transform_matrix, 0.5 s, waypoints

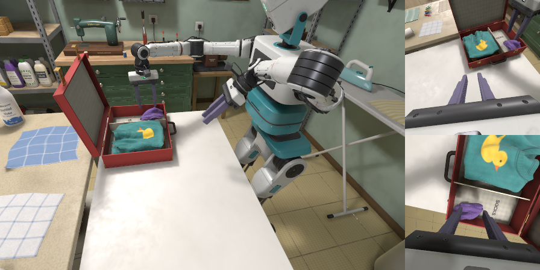R 608 -225 111, -3 1 -100, 100 5 -3, 62. L 395 82 214, 63 -12 -77, -20 -98 -1, 31. Base. Camera 618 729 681, -24 -74 -63, -96 26 7
right matrix: -0.047 0.999 -0.026 0.608 0.999 0.047 0.006 -0.225 0.007 -0.026 -1.000 0.111; gripper: 0.062
left matrix: 0.753 -0.196 0.628 0.395 -0.155 -0.981 -0.120 0.082 0.639 -0.007 -0.769 0.214; gripper: 0.031
base: 0.000 0.000 0.000

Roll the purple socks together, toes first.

right matrix: 0.188 0.981 -0.050 0.611 0.982 -0.188 0.009 -0.244 -0.001 -0.050 -0.999 0.087; gripper: 0.058
left matrix: 0.755 -0.194 0.626 0.395 -0.153 -0.981 -0.119 0.082 0.637 -0.006 -0.770 0.214
